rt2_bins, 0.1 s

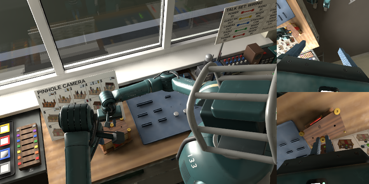R 511 -215 142, 0 0 -100, 87 49 0, 17. L 390 146 567, 0 0 -100, 0 100 0, 110. Base. Camera 171 393 1226, 19 -60 -77, -96 -28 -2

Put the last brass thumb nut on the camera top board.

0 136 131 127 128 129 142 255 128 128 128 128 128 128 0 128 128 128
